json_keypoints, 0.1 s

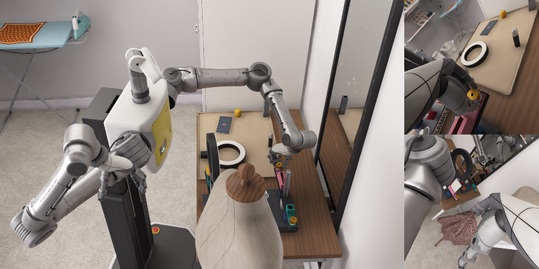R 130 -428 570, -3 -22 -97, 76 63 -17, 104, tips 9 -10 133, 25 112 135, 7 113 135, -11 113 131. L 588 198 151, 1 -4 -100, 92 -40 3, 22, tips 15 -31 134, 25 -69 135, 7 -71 135, -11 -44 62. Base. Camera 588 -1190 1515, -19 73 -65, 98 22 -4
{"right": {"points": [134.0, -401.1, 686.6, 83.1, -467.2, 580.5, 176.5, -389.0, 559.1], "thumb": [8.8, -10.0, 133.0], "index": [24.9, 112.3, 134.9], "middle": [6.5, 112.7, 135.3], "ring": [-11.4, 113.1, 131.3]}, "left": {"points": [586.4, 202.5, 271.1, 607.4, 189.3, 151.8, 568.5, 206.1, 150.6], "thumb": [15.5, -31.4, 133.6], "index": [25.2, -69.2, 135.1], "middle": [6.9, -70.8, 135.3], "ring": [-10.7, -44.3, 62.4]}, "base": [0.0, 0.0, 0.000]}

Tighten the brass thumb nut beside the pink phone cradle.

{"right": {"points": [133.6, -400.8, 686.7, 82.7, -466.9, 580.6, 176.2, -388.7, 559.2], "thumb": [8.8, -9.9, 133.1], "index": [24.9, 112.2, 134.9], "middle": [6.5, 112.7, 135.4], "ring": [-11.4, 113.0, 131.4]}, "left": {"points": [586.8, 200.0, 271.3, 597.2, 186.5, 151.7, 579.9, 207.7, 151.0], "thumb": [15.7, -41.2, 131.2], "index": [24.4, -64.9, 133.9], "middle": [6.7, -65.8, 133.7], "ring": [-10.7, -44.8, 61.3]}}
